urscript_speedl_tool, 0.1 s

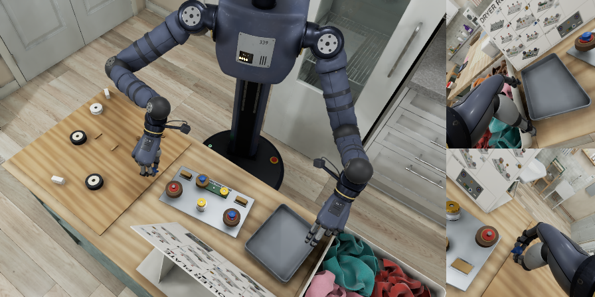R -188 975 593, 0 100 0, -40 0 -92, 12, tips 15 32 124, 24 59 125, 5 59 125, -10 42 56, -22 41 51. L 335 956 396, 0 100 0, 54 0 84, 96, tips 15 12 123, 24 -105 124, 6 -106 125, -10 -40 66, -21 -39 60. Base. Camera 1075, 4 82 58, 100 -5 0

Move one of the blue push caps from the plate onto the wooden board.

speedl(in_tool([-0.092, -0.013, 0.126, 0.03, -0.02, 0.52]), a=5) # right
rq_move(254) # right
set_thumb([0.000, 0.000, 0.000]) # right
set_index([0.000, 0.000, 0.000]) # right
set_middle([0.000, 0.000, 0.000]) # right
set_ring([0.000, 0.000, 0.000]) # right
set_little([0.000, 0.000, 0.000]) # right
speedl(in_tool([0.000, 0.000, 0.000, 0.00, 0.00, 0.00]), a=5) # left
rq_move(0) # left
set_thumb([0.000, 0.000, 0.000]) # left
set_index([0.000, 0.000, 0.000]) # left
set_middle([0.000, 0.000, 0.000]) # left
set_ring([0.000, 0.000, 0.000]) # left
set_little([0.000, 0.000, 0.000]) # left
set_base([0.000, 0.000, 0.00])
